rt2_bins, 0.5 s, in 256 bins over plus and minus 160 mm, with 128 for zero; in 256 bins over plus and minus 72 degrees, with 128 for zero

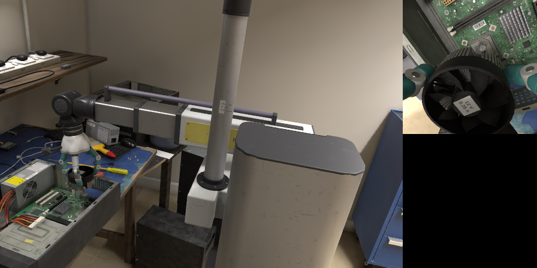R 37 613 180, -5 -15 -99, 91 40 -10, 76, tips 0 -47 146, 40 23 146, -39 22 146. Camera -785 93 784, 90 15 -41, 21 -97 10

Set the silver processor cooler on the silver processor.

0 127 128 105 128 128 128 144 128 128 128 128 128 128 128 128 128
